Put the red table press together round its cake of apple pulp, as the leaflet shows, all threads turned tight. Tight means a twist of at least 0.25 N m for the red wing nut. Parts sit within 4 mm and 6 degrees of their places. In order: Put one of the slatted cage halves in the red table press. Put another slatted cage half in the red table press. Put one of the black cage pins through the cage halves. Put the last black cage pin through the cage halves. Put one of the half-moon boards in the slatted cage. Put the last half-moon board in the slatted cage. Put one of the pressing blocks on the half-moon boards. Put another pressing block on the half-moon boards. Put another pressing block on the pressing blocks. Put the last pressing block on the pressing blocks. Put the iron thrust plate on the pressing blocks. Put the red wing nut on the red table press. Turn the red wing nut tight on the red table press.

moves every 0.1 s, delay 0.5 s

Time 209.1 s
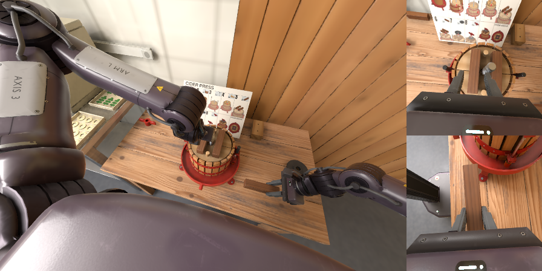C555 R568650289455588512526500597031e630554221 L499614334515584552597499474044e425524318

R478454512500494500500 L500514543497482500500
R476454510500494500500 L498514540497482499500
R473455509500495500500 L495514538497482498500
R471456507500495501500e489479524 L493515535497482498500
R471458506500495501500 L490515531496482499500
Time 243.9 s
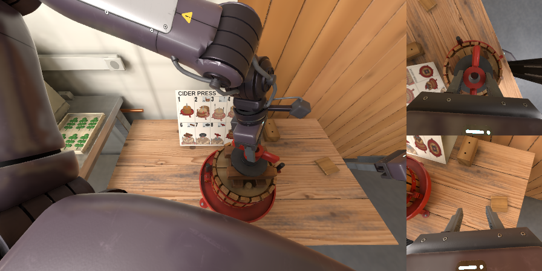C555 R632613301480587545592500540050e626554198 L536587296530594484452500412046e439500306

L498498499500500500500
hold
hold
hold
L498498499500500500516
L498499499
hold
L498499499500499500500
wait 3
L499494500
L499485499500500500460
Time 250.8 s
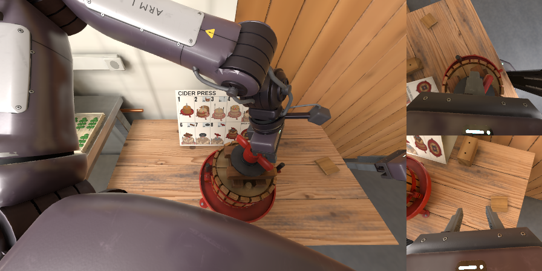C555 R632613301480587545592500540050e626554198 L547589289539589478451500413000e444507312

L486501539e486506499
L502501540e504502504
L516501537
L529500529
L537500517
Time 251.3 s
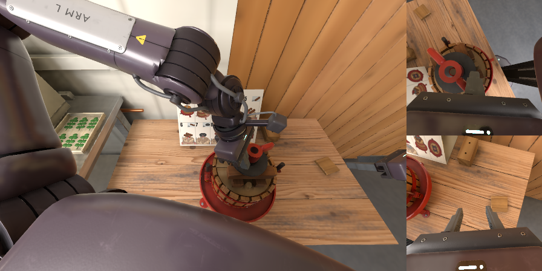C555 R632613302480587545592500540050e627554199 L527589288540589478452500413000e424509309

L540500500
L538500486
L530499472
L519499463
L504500458e509496498
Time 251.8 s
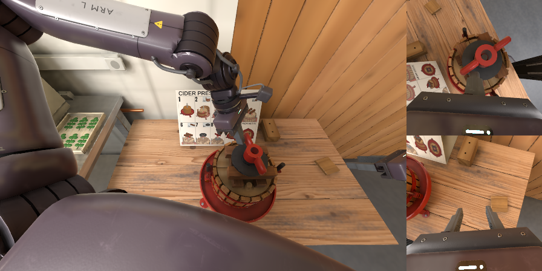C555 R633613302480587545592500540050e627554198 L531590308539589478451499413000e428510312

L490500459e498496497
L475500465e484498498
L465500475
L459500489
L457500503
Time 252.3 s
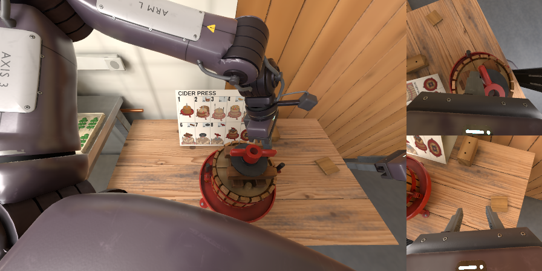C555 R632613301480587545592500540050e626555198 L549590299539589478451500413000e446509314

L462501518
L470501530
L484501537e483505497
L498501541e500501501
L514501538e517499507
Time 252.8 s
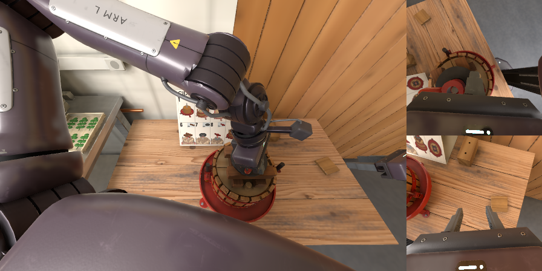C555 R632613302480587545592500540050e626554199 L536590284540589478452501413000e434509313

L527500532e530498510
L536500518e538498510
L540500505e541498508
L538500489e538499506
L532499475e533499503
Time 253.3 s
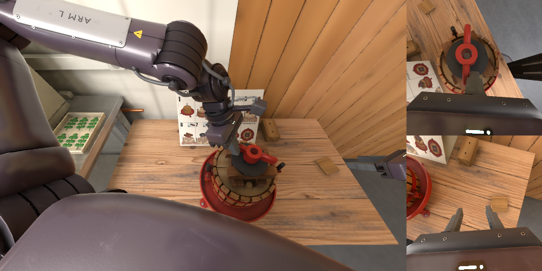C555 R633613302480587545592500540050e627554199 L524591300540589478451500413000e421512311

L521499464e523499501
L509500460e514499499
L496500463e502499500
L486499470e494499500
L483499480e490499500
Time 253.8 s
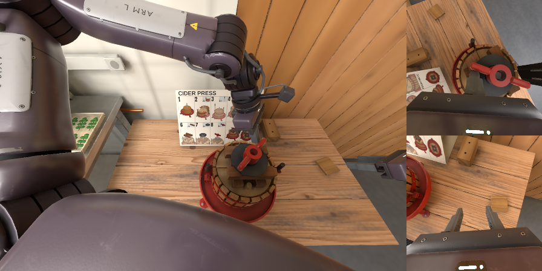C555 R632613301480587545592500540050e626554198 L543591307539589478451499413000e440511314

L485500488e490500500
L491500494e495501500
Le499501501
hold
hold
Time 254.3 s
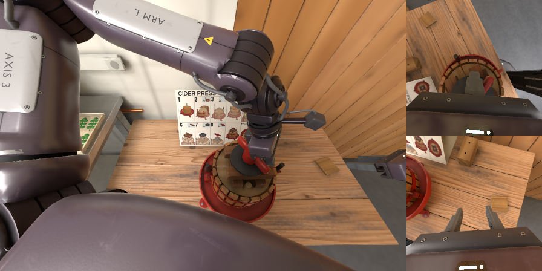C555 R632613301480587545592500540050e626554198 L547592289539589478451500413000e445510315

hold
L496499498
L494499497
L493500497
L493500497
